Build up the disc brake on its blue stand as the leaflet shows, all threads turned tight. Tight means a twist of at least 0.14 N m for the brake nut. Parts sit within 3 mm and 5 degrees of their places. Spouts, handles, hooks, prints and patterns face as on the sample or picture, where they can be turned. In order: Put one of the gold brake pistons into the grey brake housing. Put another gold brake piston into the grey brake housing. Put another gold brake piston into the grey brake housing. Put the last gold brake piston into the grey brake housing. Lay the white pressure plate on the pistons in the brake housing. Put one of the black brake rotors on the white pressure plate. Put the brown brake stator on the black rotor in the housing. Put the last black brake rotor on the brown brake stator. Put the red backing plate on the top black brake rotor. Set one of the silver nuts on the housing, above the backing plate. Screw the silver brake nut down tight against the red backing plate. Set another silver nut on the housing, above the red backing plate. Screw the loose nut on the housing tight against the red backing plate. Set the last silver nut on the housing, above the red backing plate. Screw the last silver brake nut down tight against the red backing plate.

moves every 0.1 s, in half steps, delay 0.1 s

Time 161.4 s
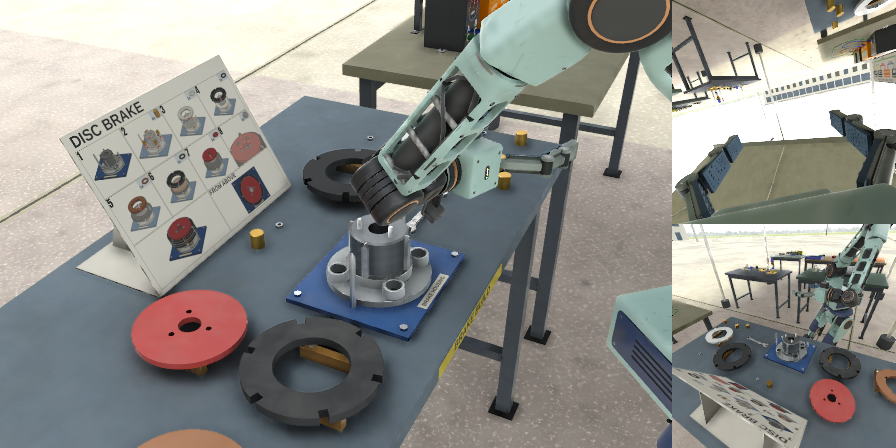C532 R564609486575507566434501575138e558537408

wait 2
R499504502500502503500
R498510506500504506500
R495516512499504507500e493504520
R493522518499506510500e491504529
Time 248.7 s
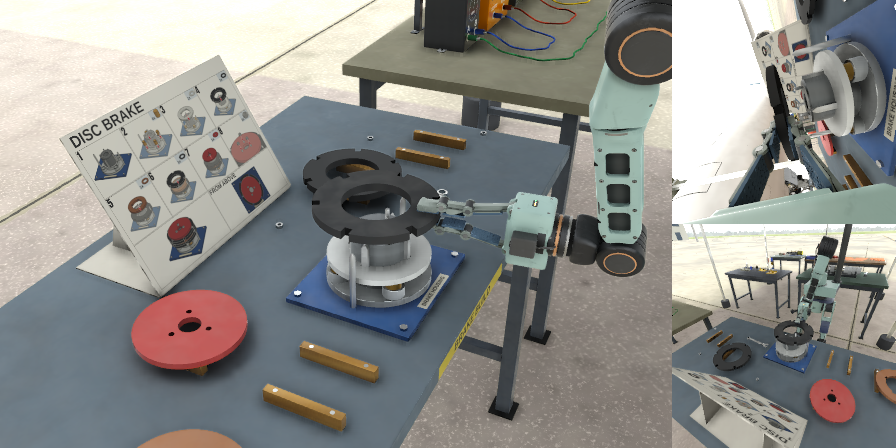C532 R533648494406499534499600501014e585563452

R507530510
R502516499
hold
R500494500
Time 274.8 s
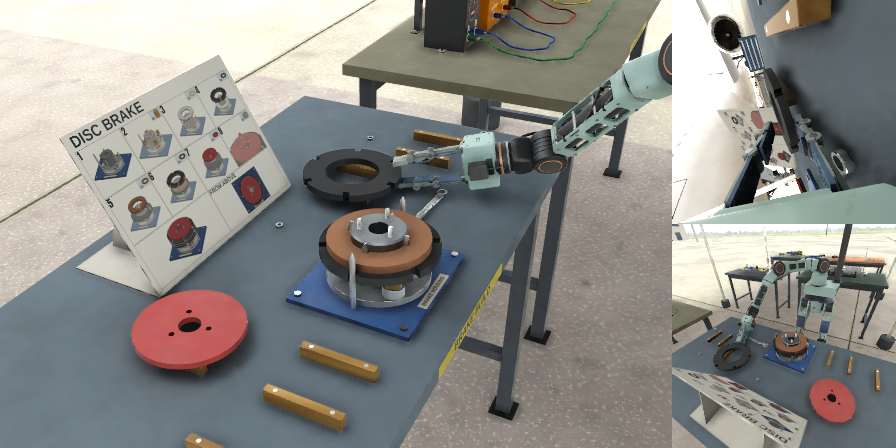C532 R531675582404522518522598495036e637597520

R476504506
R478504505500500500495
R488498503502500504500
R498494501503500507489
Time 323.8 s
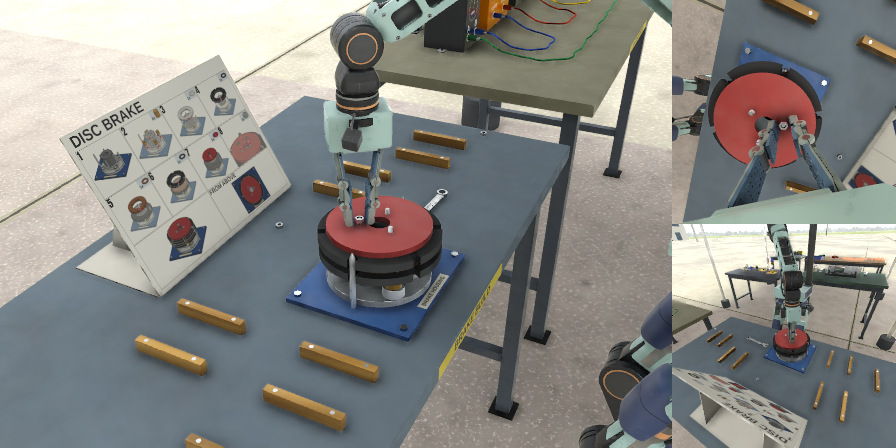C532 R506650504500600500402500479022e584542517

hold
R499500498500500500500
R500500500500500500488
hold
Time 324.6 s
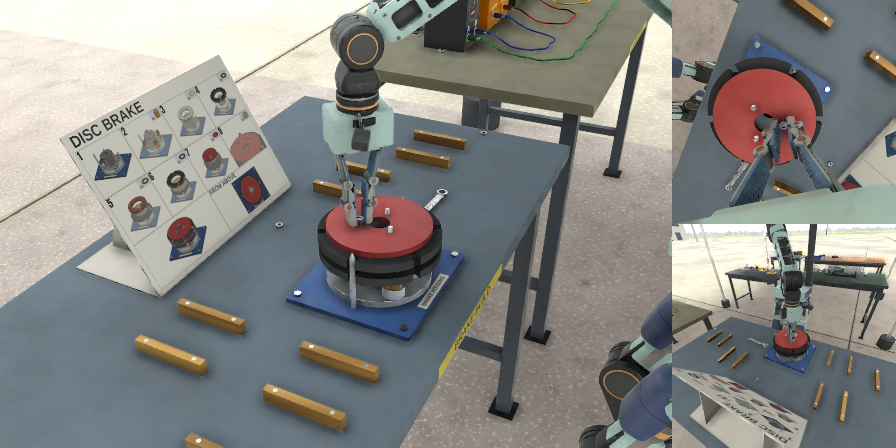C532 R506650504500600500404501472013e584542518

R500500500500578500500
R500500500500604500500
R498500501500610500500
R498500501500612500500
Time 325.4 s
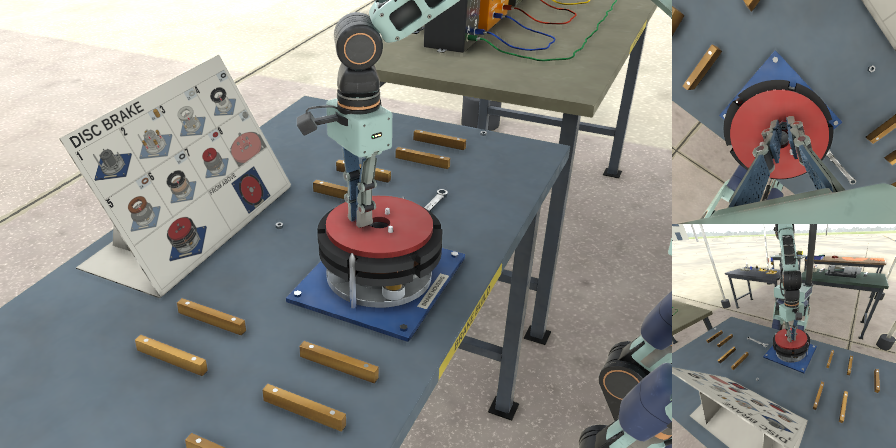C532 R507651504500600499458501591013e584540509

R496500502500612500500
R494500502503612501500
R495500504503612501500
R495500504501610502500
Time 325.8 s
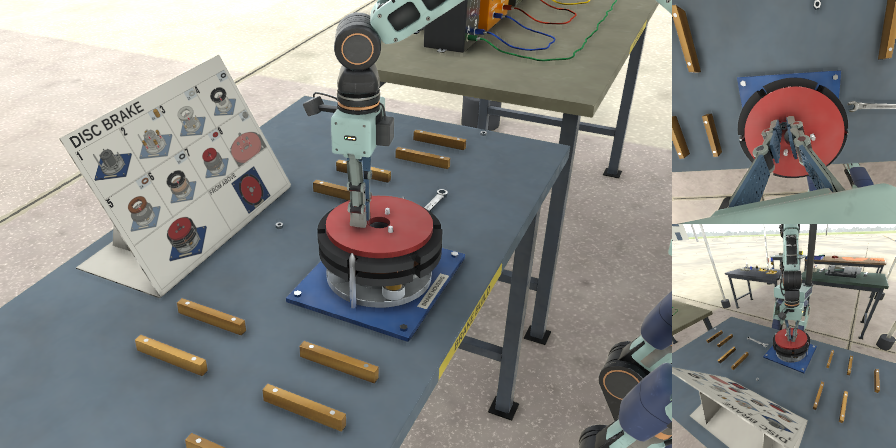C532 R507651504501600499549500587013e584540500

R496500506501612502500
R496500506503612501500
R496498506503612501500
R496498506503612501500
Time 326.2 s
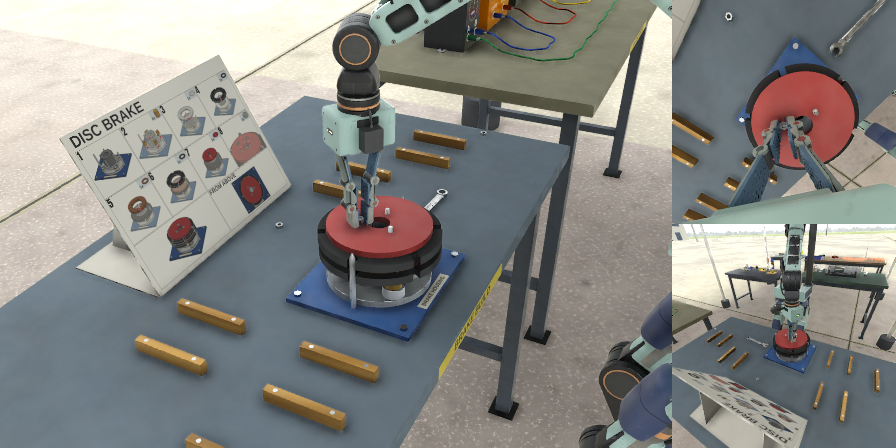C532 R506651503500600499597500523013e583540494

R497498508501612502500
R499498507501610502500
R499498507503610501500
R499498507502580499500
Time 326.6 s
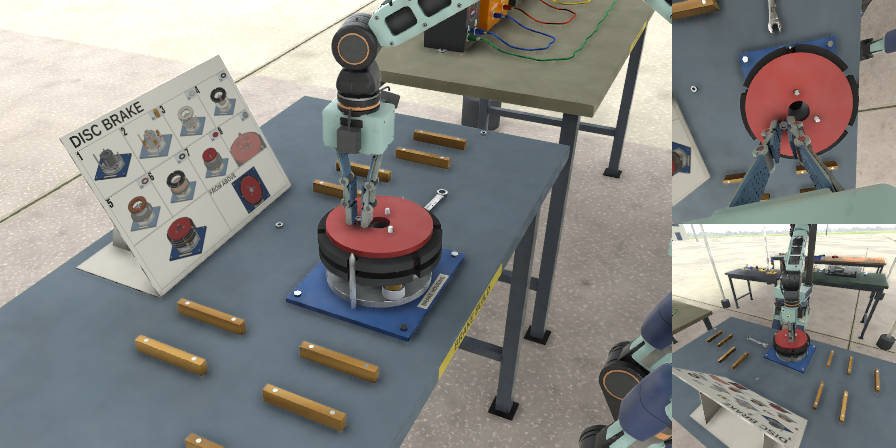C532 R506651503500600499588500452013e583541489

R499498507502532499510
R499498507503474501508
R500500506503422501500
R502502499502394499500
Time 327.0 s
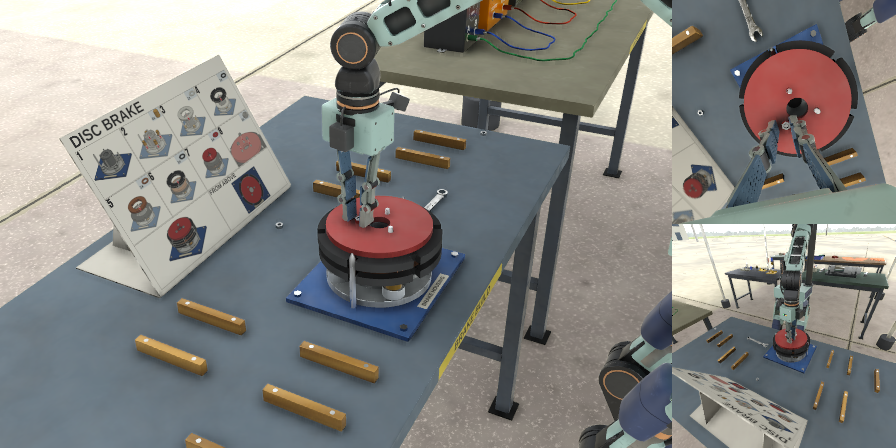C532 R506650504499600500583501445021e583542487

R502500499501388497500
R500500500499388498500
R500500500500388500500
R500500500500388500500
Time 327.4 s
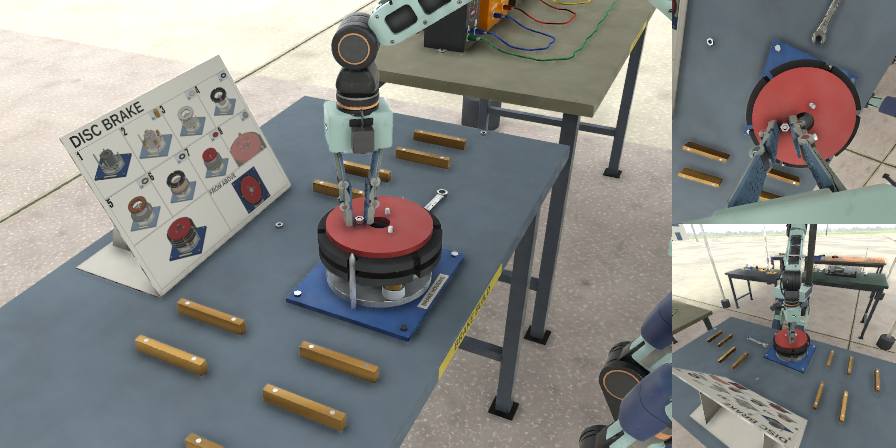C532 R506651504500600500597500525021e583541493

R501500497500390500500
R500500500499388498500
R500500500499388498500
R500500500500388500500
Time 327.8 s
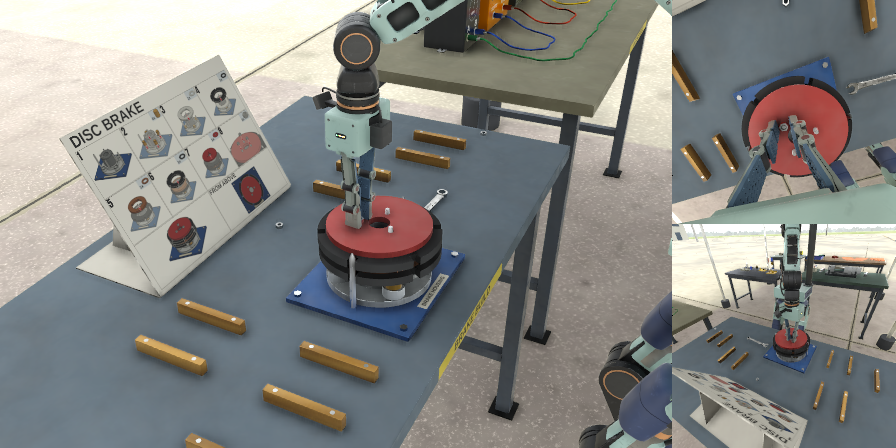C532 R506650504500600500536500593021e584540502

R500500500500390500500
R500500500500390500500
R500502500500390500500
R500500500500388500500e501502523
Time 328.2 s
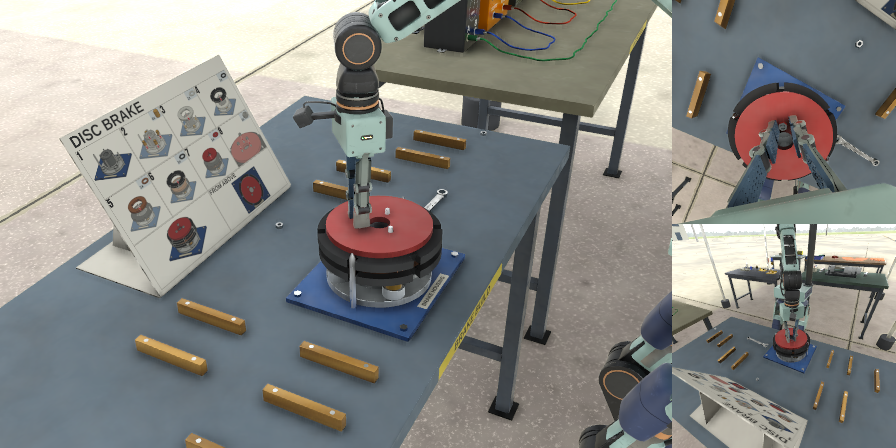C532 R506651504500600500466500594021e584540507

R502500499499388498500
R501500497499388498500
R500500500500390500500
R500500500500390500500
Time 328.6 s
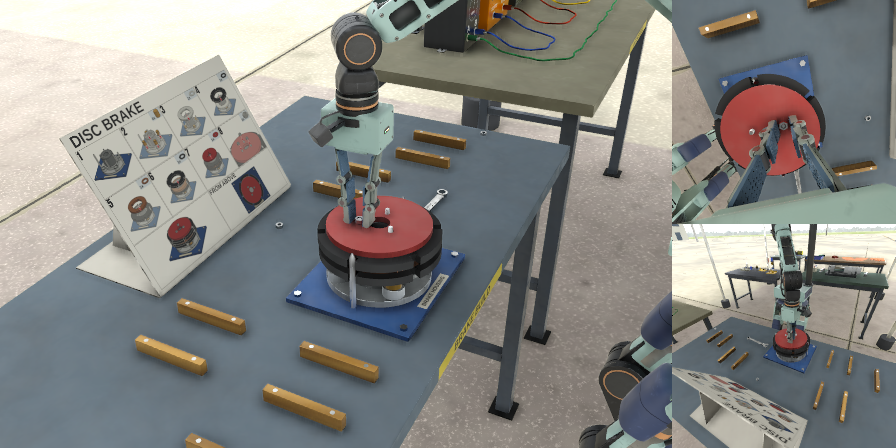C532 R506650504500600500404500527021e584541514

R500500500500390500500
R498500501500422500500
R500500500500466500500
hold
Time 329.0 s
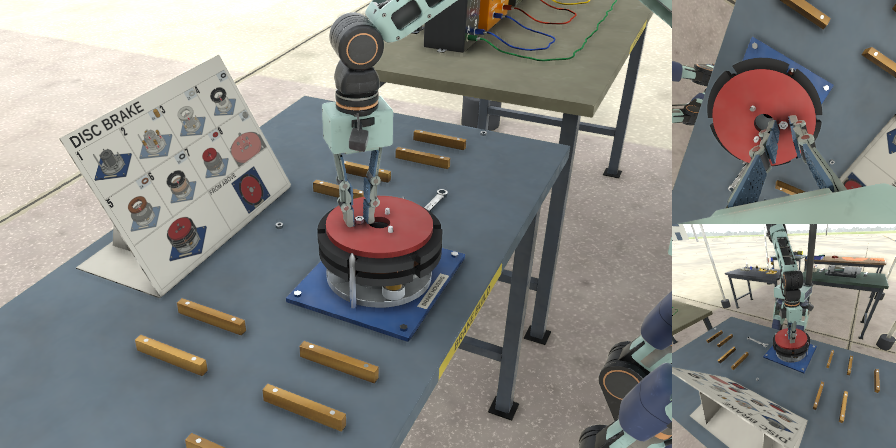C532 R506650505500600501404501472021e584542518

hold
R500500500500502500489
hold
hold
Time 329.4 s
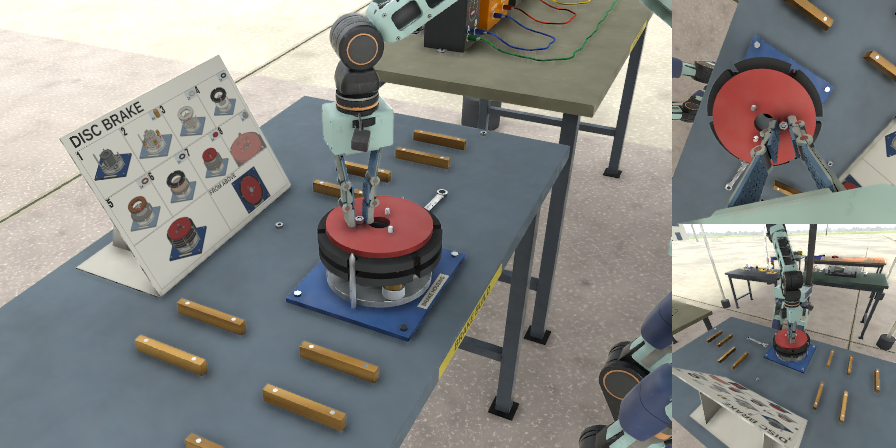C532 R506650504500600501404501471013e584543519

hold
hold
R500500500500534500500
R500500500500578500500
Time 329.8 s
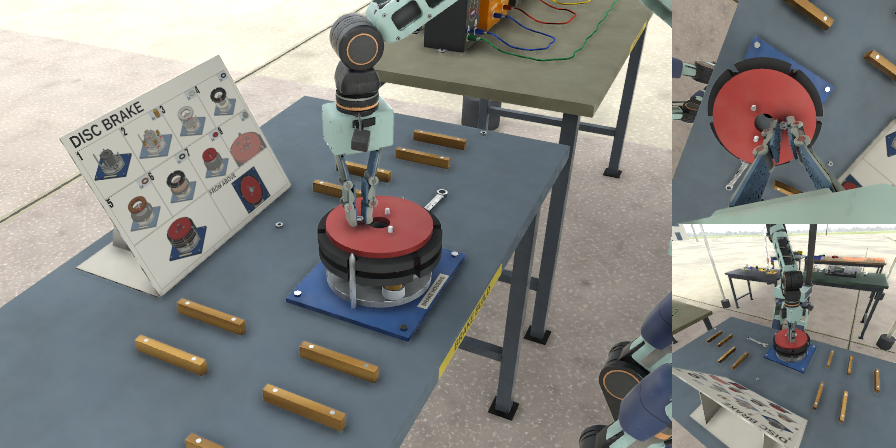C532 R506650504501600500403501474013e584543519

R500500500500604500500
R498500501500612500500
R498500501500612500500
R498500501500612500500
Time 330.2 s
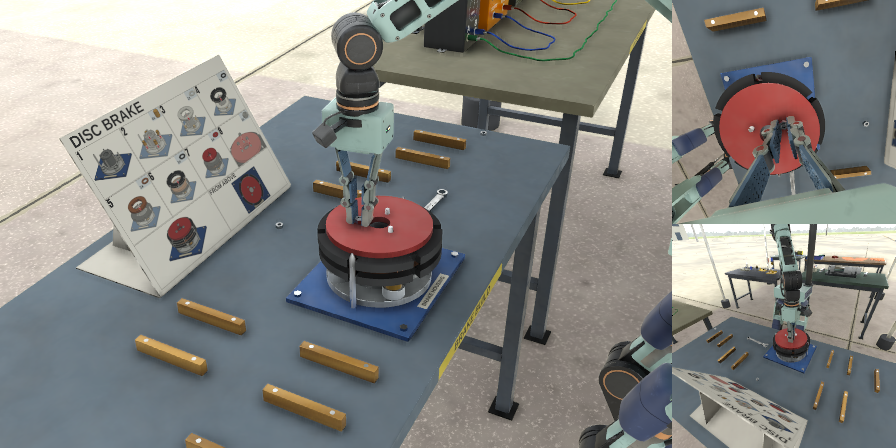C532 R506651504501600500413501549013e584541514

R498498501501610502500
R496498502501612502500
R496498502500612500500
R496498502500610500500
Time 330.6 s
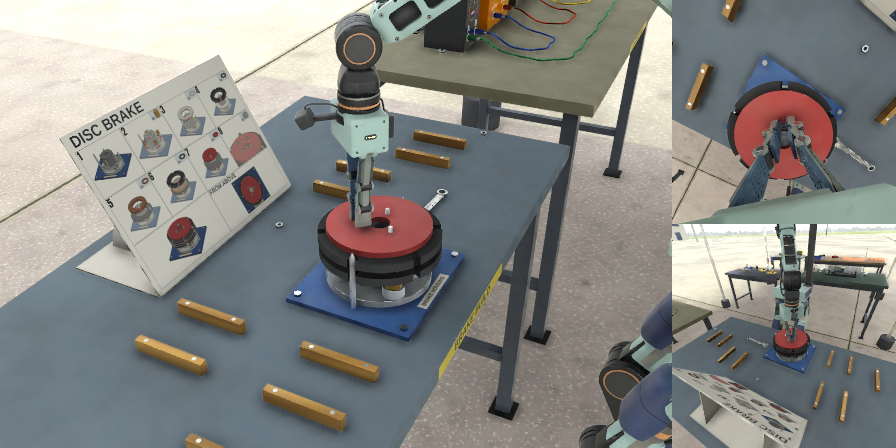C532 R507651504500600499478501598013e584540507

R494498502503612501500
R495498504503612501500
R495498504501612502500
R496498506501612502500
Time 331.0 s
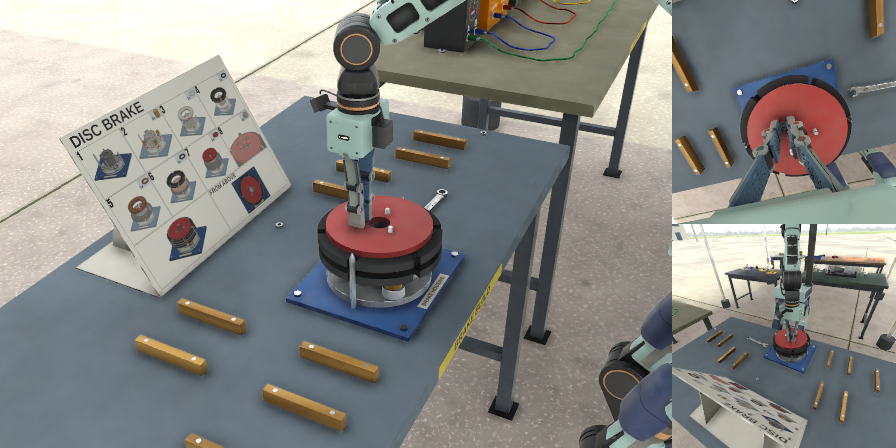C532 R507651504501600499558500582013e584540500

R496498506503612501500
R496498506503612501500
R496498506503610501500
R497498508503610501500
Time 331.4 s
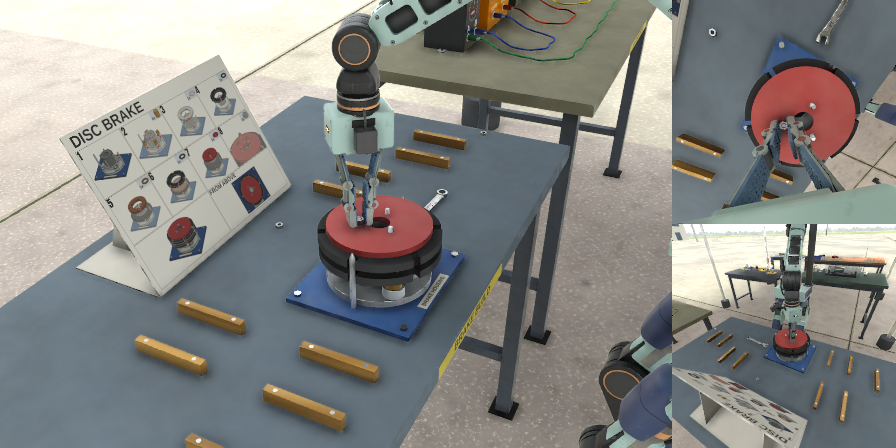C532 R506651503500600499599500512013e583541494

R499498507503612501500
R499498507503612501500
R499498507503578501500
R499498507503532501510
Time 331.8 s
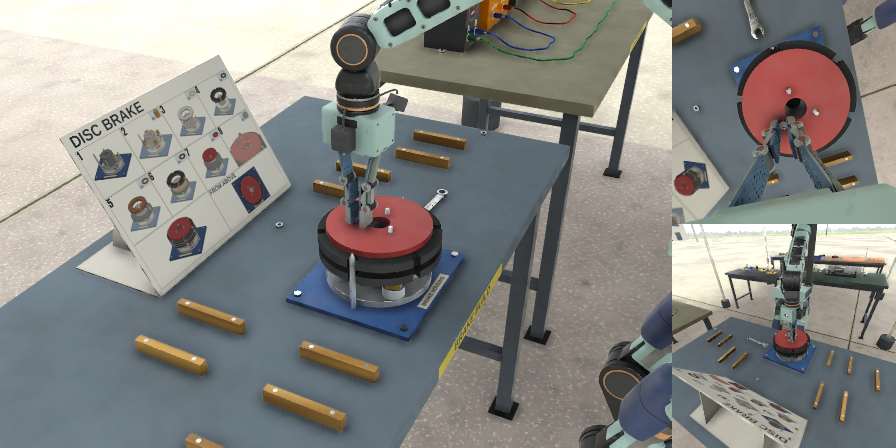C532 R506651503500600499577500437013e583542487

R499498507503474501508
R500498504502422499500
R502500499500394500500
R502500499500388500500
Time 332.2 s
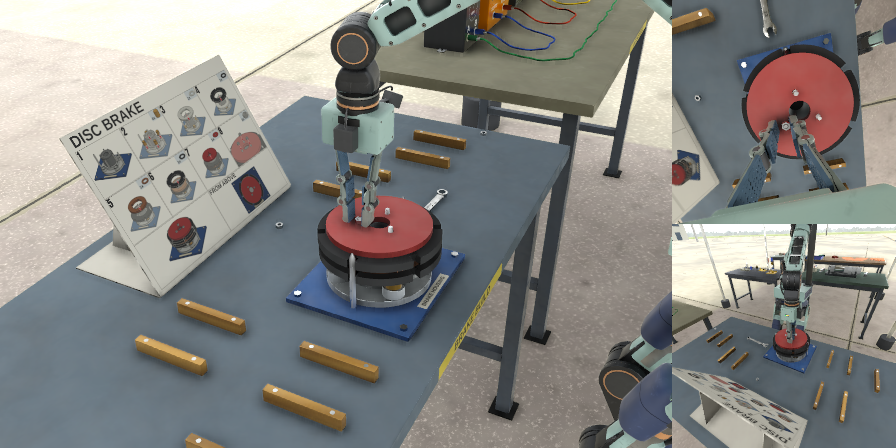C532 R506650504500600500593500463021e583542488

R503502501502390499500
R500502500499390498500
R500500500499388498500
R500498500500388500500
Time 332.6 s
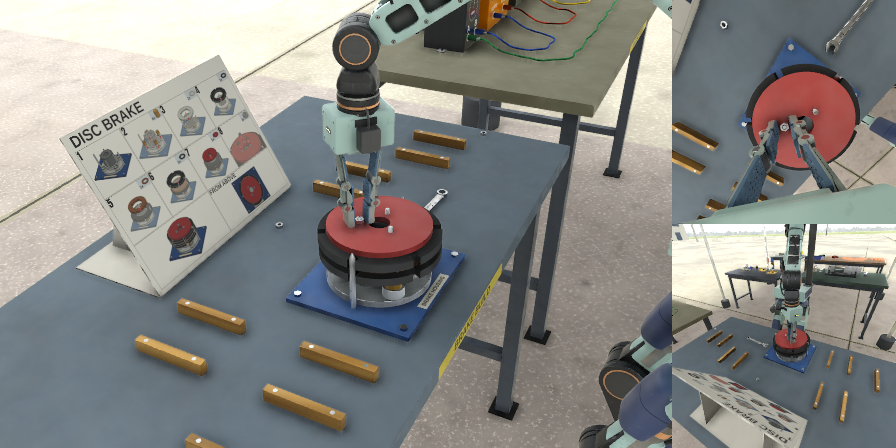C532 R506651504500600500590500544021e583540495

R499500498500388500500
R500500500500390500500e499500524
R500502500500388500500
R502500499500388500500
